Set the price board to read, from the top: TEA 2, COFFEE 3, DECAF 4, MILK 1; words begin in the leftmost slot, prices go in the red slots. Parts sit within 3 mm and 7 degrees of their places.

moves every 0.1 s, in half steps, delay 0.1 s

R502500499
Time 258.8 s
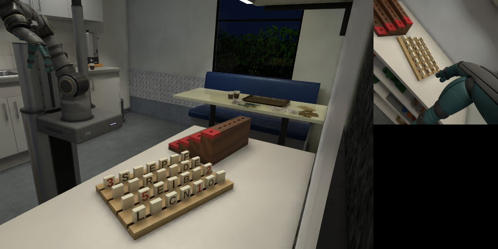C519 R381525438500600500589500454081t513490603i518589604m503590605e338494521

B504499499
B514497498
B528494496
B541492494
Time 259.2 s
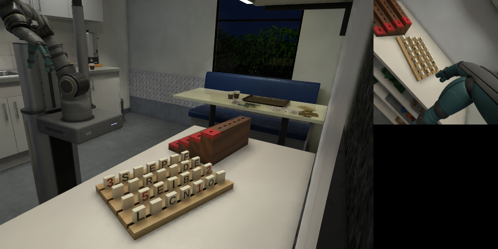C519 R384525435500600500589500454081t513490603i518589604m503590605e342494518

B552489491
B560488490
B564486490
B565486490
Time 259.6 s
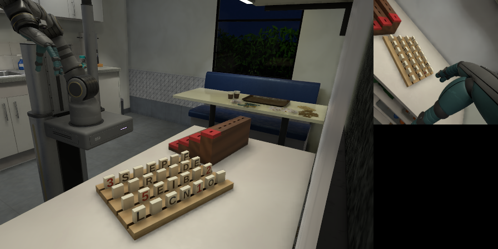C519 R401525419500600500587500451081t513490603i518589604m503590605e360494504

B562487490
B555489491
B545491493
B533493494
